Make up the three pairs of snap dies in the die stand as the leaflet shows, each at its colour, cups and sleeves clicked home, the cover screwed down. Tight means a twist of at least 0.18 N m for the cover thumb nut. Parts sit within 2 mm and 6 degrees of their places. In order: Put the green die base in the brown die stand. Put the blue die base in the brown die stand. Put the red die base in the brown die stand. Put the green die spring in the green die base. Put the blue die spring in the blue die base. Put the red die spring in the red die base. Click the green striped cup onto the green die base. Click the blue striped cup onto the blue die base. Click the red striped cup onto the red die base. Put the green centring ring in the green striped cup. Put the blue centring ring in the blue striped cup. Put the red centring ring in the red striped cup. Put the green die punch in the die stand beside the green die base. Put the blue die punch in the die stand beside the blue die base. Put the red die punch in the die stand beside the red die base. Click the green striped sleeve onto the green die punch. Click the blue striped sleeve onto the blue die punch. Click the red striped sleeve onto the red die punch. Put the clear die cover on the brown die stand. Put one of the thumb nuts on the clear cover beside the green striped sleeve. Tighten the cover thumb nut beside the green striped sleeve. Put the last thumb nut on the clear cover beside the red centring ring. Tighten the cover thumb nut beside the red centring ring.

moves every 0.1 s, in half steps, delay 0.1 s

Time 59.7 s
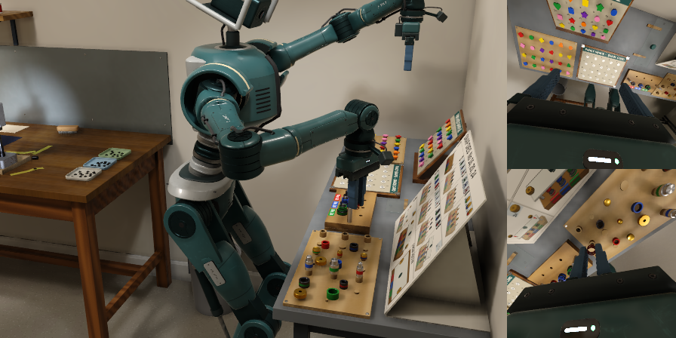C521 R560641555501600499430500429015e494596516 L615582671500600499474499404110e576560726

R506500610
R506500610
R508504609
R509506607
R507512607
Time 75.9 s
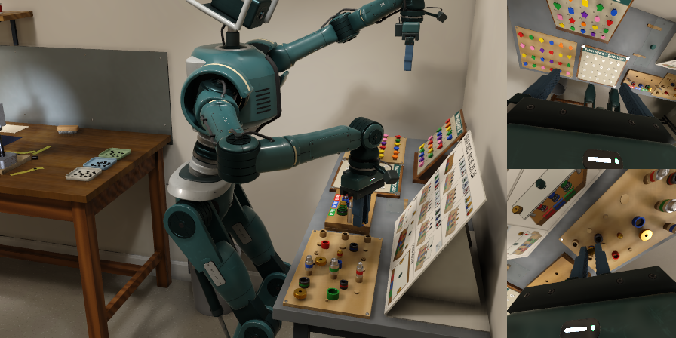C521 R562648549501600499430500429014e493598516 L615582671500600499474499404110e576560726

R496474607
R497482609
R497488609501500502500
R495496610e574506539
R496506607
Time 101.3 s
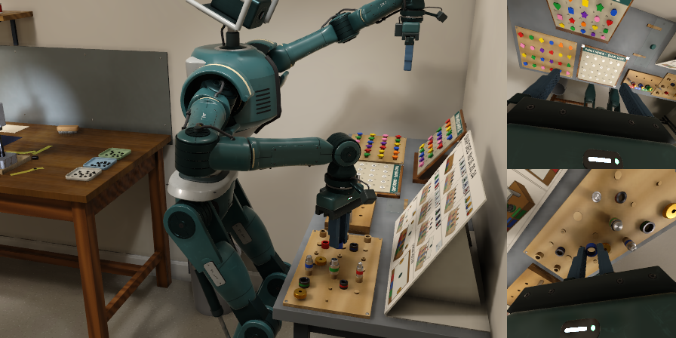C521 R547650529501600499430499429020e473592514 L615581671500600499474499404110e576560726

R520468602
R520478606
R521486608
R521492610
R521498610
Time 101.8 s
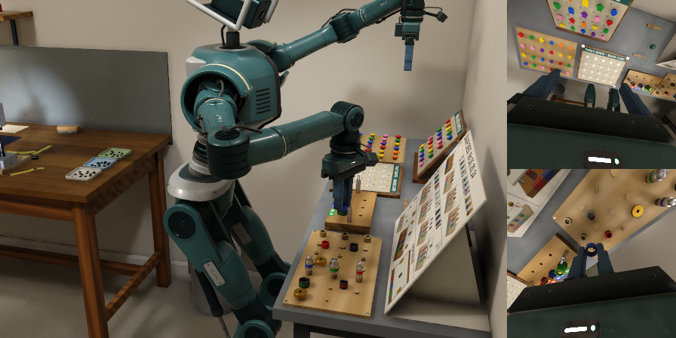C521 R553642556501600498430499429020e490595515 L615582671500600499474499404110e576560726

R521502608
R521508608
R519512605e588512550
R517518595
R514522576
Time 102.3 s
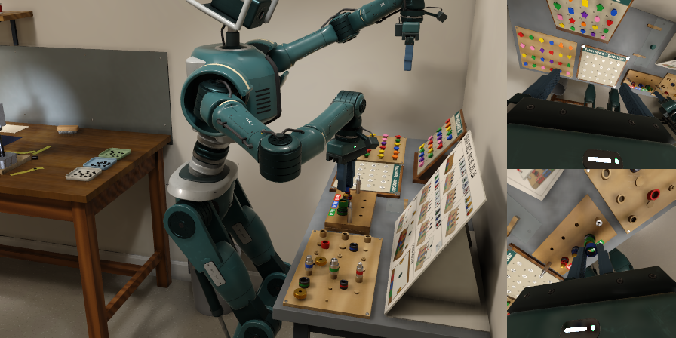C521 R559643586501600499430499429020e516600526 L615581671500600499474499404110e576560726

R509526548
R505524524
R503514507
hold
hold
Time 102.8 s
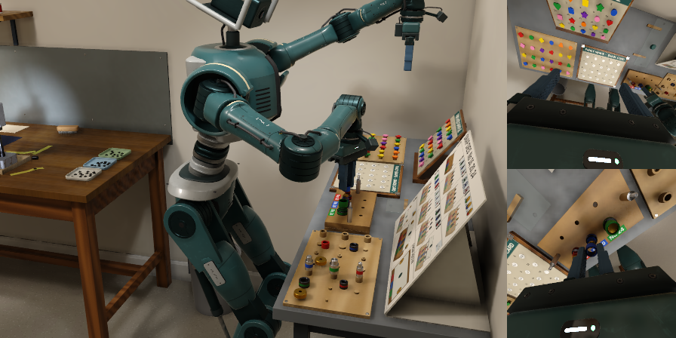C521 R562648598501600499430500429020e525604533 L615582671500600499474499404110e576560726

R500508500
R500514500
R499514498
R499510498
R500508500
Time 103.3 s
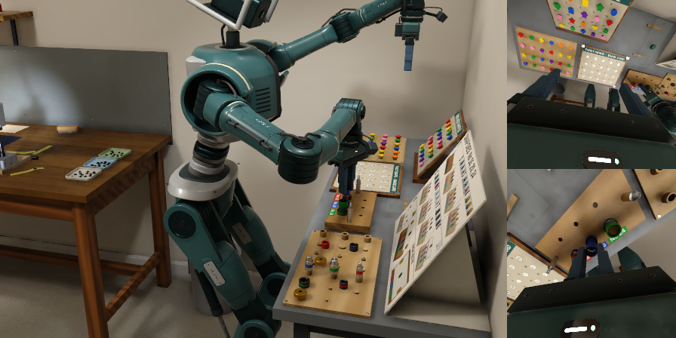C521 R562651597501600499430500429020e525605533 L615582671500600499474499404110e576560726

R500506500
R500508500
R500508500
R500510500
R500510500
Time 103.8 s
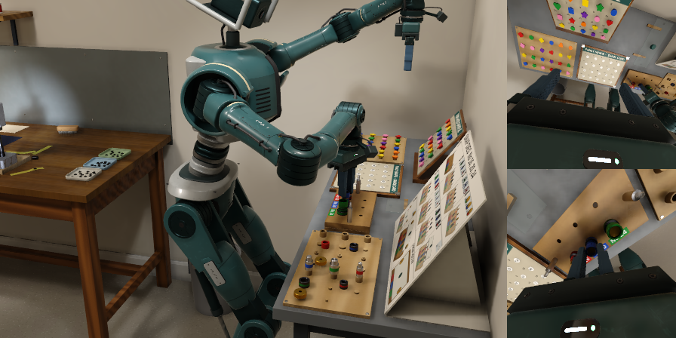C521 R562653597501600499430500429020e524606533 L615582671500600499474499404110e576560726

hold
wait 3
R500502500500500500515
R500502500500500500508
hold
hold
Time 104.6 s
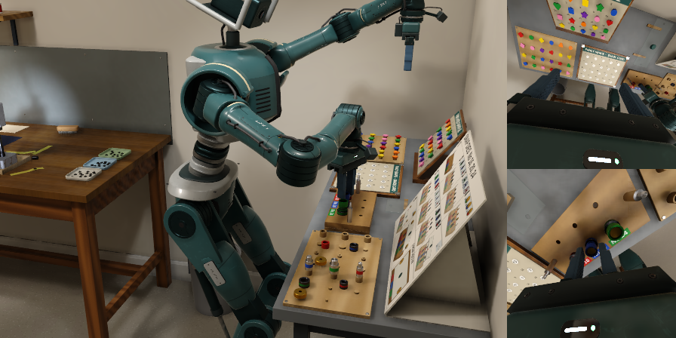C521 R562654597501600499430500429028e524606533 L615582671500600499474499404110e576560726

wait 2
R500480500
R500458500
R500446500
R498446496
R493458477
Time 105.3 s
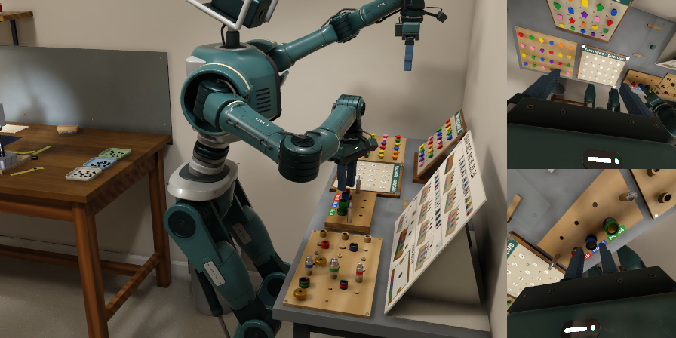C521 R562647597501600499430500429028e525603533 L615582671500600499474499404110e576560726

R483474453
R475490428
R468502412
R466510406
R466516406
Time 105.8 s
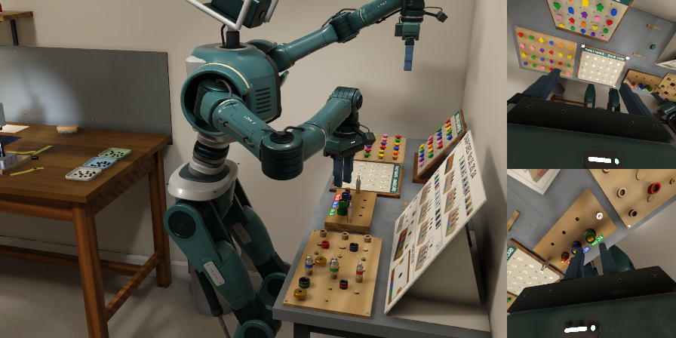C521 R556641583501600499430500429028e512599523 L615582671500600499474499404110e576560726

R468522405
R467528408
R468536412
R471544419
R478548436
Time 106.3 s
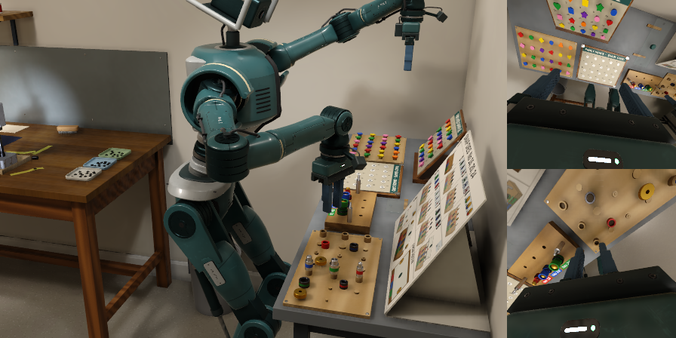C521 R547648558501600499430500428028e485596515 L615582671500600499474499404110e576560726

R484548455500498500500
R492540475
R496530491
R499516498
hold
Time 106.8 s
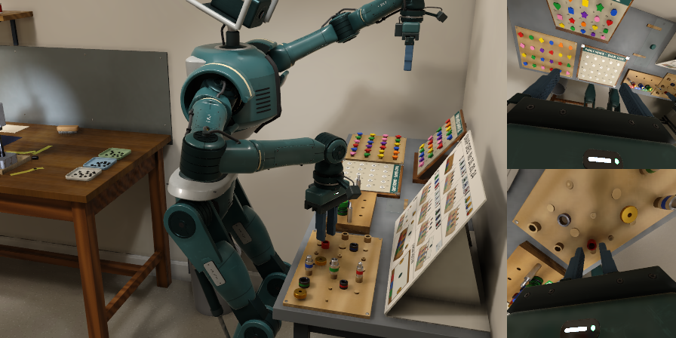C521 R543659547501600499431500428028e475596514 L615582671500600499474499404110e576560726

hold
R500506500
R500514500
R500516500
R500514500
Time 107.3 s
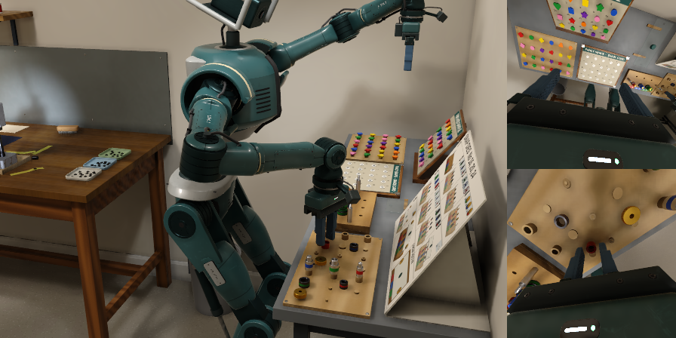C521 R542661547501600499431500428028e475596514 L615582671500600499474499404110e576560726

R500512500
hold
R501502502
R501500502500500500493
hold
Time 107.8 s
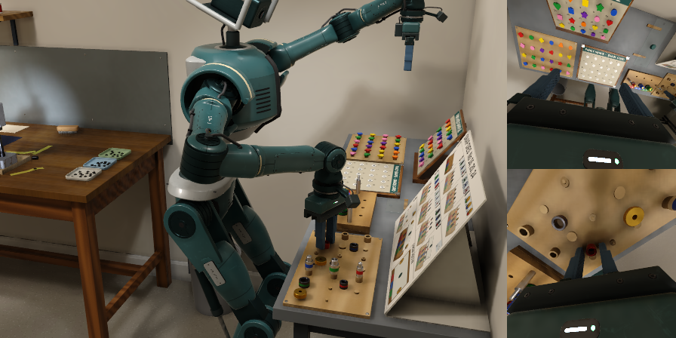C521 R543663547501600499431500428028e476597514 L615582671500600499474499404110e576560726

R500500500500500500493
R500500500500500500493
hold
R500500500500500500493
hold
R500500500500500500493
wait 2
R501478502
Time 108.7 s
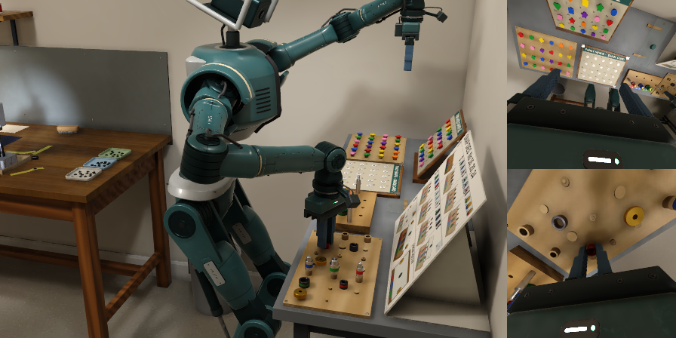C521 R543663547500600499431500428017e476597514 L615582671500600499474499404110e576560726

R504454509
R512436534
R521432561
R529442581e579508509
R532456593e598508518
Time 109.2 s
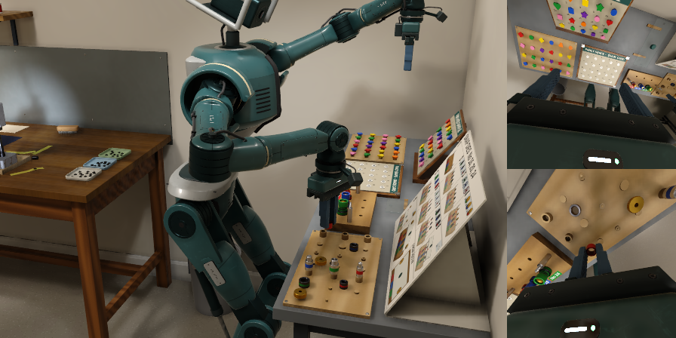C521 R545651554501600499431500428017e481597514 L615581671500600499474499404110e576560726

R533470601e606514528
R534480603e608516538
R536488604e608514547
R536494604500500500500
R537500606
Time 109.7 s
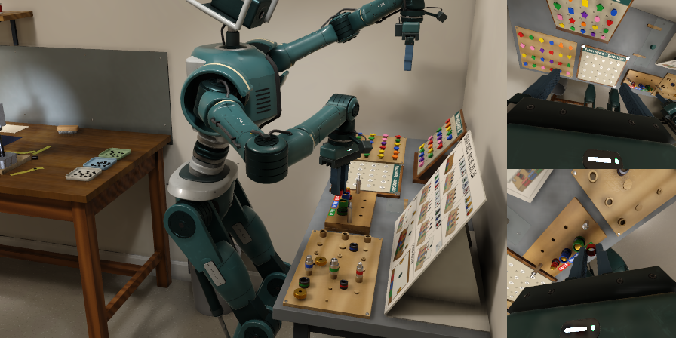C521 R555643581501600499431500428017e510600522 L615582671500600499474499404110e576560726

R535506602
R531514591
R524518574
R515524548
R509524522
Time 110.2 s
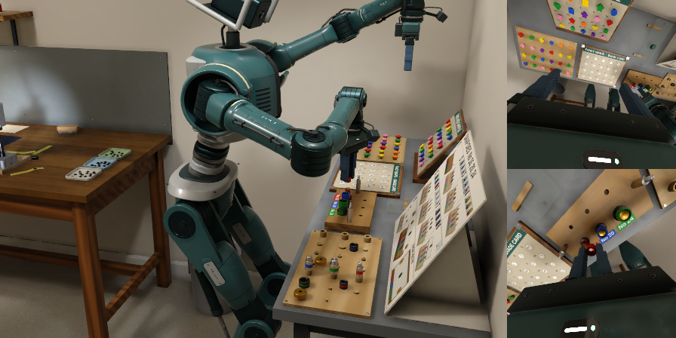C521 R564645606500600499431499428017e533603540 L615582671500600499474499404110e576560726

R503514507
R501504502
hold
hold
R499506498
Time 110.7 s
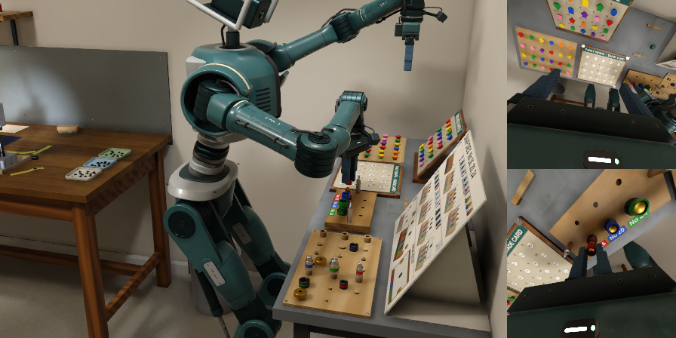C521 R566649610501600499431500428017e534605542 L615582671500600499474499404110e576560726

R499514498
R500514500
R500510500
R500508500
R499508498
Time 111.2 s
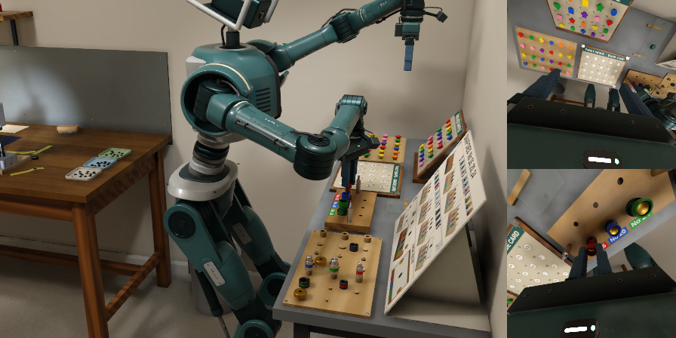C521 R566651609501600499431500428017e534606542 L615582671500600499474499404110e576560726

R500508500
R500508500
R500510500
R500510500
hold
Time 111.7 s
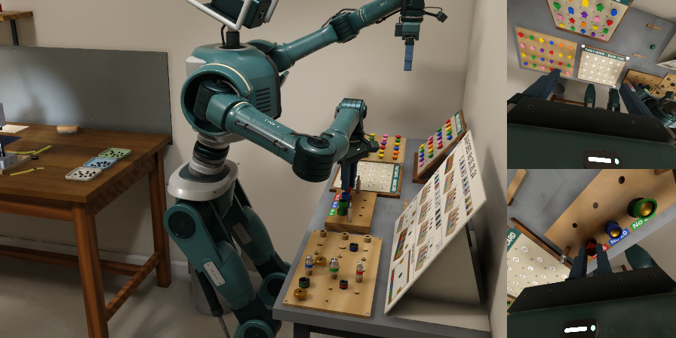C521 R565654609501600499431500428017e533607542 L615582671500600499474499404110e576560726

hold
R500502500500500500515
R500502500500500500508
hold
hold
hold
